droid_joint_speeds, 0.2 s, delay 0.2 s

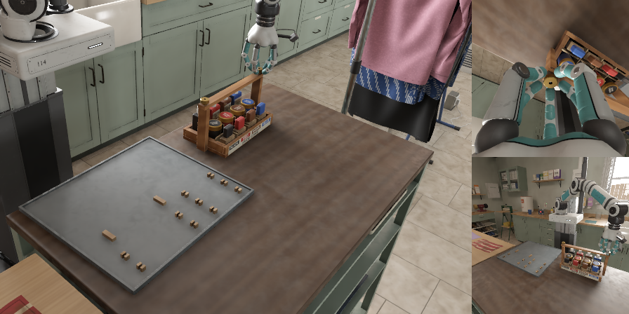R joints -50 54 62 0 63 165, 507 528 1062, -1 0 -100, -43 -90 0, 31, tips 0 -24 147, 23 -7 147, 14 19 147, -14 18 147, -22 -7 146. Torso joints 822. Base. Camera 1215 -725 1683, -43 70 -57, 82 57 9

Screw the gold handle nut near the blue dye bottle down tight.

[0.00, 0.01, -0.01, 0.00, 0.02, -1.99, 0.80, 0.000, 0.000, 0.000, 0.000, 0.000, 0.000, 0.000, 0.000, 0.000, 0.000, 0.000, 0.000, 0.005, 0.000, 0.000, 0.000, 0.000, 0.000, 0.00]
